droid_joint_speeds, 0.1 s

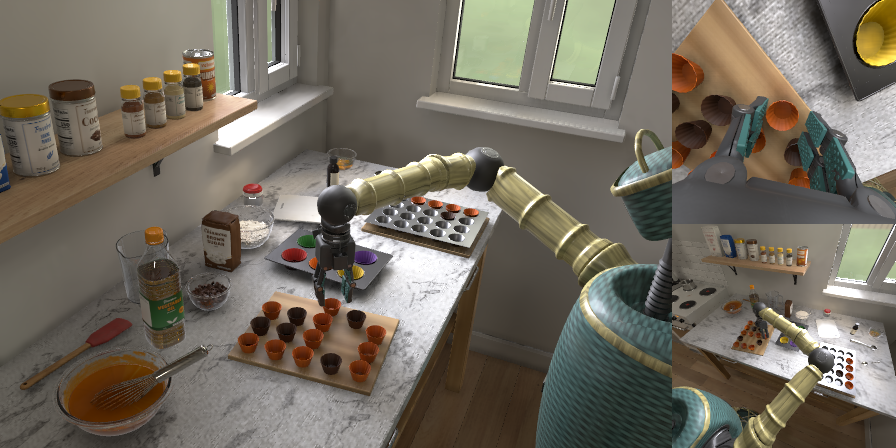R joints 107 20 89 97 106 93 -63, 691 94 70, 0 0 -100, -64 -77 0, 52. Torso joints 436. Base. Camera 18 1096 913, 49 -73 -48, -82 -57 4

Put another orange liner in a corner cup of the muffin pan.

[-0.01, 0.00, -0.01, 0.00, -0.01, -0.01, 0.00, 0.54, 0.000, 0.000, 0.000, 0.00]
